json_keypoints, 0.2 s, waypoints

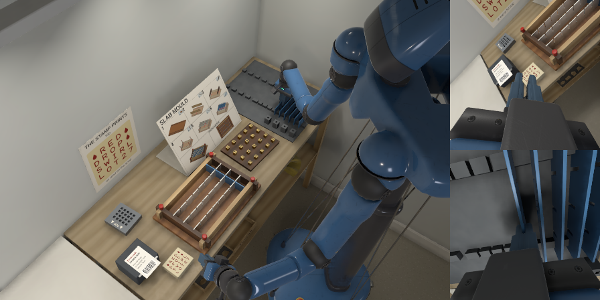R 197 -650 43, 0 0 -100, -82 57 0, 3. L 542 290 251, 49 -66 -57, -82 -14 -55, 10. Base. Camera 484 873 1580, 0 -62 -79, -100 -2 2
{"right": {"points": [196.4, -650.0, 162.6, 206.1, -656.9, 42.7, 187.0, -643.6, 42.6]}, "left": {"points": [483.1, 369.7, 319.0, 529.3, 288.1, 242.7, 554.1, 292.3, 259.2]}, "base": [0.0, 0.0, 0.000]}

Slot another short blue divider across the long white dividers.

{"right": {"points": [196.5, -649.9, 173.4, 204.9, -656.0, 53.4, 188.5, -644.6, 53.3]}, "left": {"points": [482.9, 369.7, 318.9, 529.1, 288.1, 242.5, 554.0, 292.3, 259.0]}}
